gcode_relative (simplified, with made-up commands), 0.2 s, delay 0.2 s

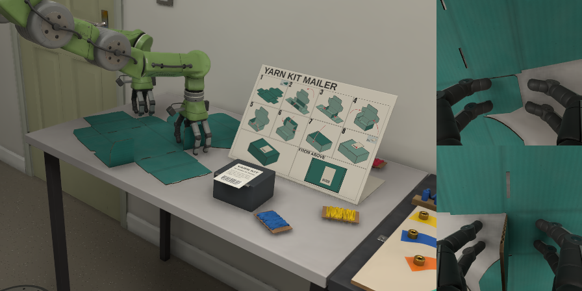R 639 -108 16, 1 3 -100, -1 100 3, 80, tips 18 -48 147, 18 48 147, -18 48 147, -18 -48 147. L 625 192 16, -4 -17 -98, 23 96 -17, 47, tips 19 32 131, 18 -32 130, -18 -31 130, -18 31 130. Base. Camera -149 -1330 642, 54 74 -40, 82 -57 5

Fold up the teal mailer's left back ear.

T1 G91 G1 X0.0 Y0.0 Z0.0 A0.0 B0.0 C0.0 S81.2
T1 M100 (middle) 0.0 1.8 -0.6
T2 G91 G1 X-0.5 Y-7.4 Z-3.1
